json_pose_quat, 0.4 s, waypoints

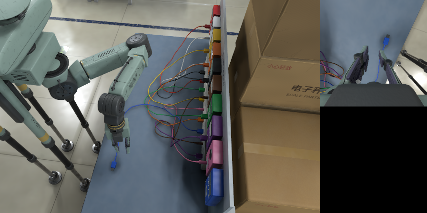R 515 -197 107, 5 -16 -99, -96 -28 0, 28. Base. Camera 718 -568 975, -7 56 -82, 99 13 0
{"arm": {"position": [0.515, -0.197, 0.107], "rotation": [0.050, 0.798, -0.597, 0.068], "gripper": 0.028}, "base": [0.000, 0.000, 0.000]}

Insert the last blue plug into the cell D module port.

{"arm": {"position": [0.473, -0.222, 0.061], "rotation": [0.062, 0.713, -0.696, 0.061]}}
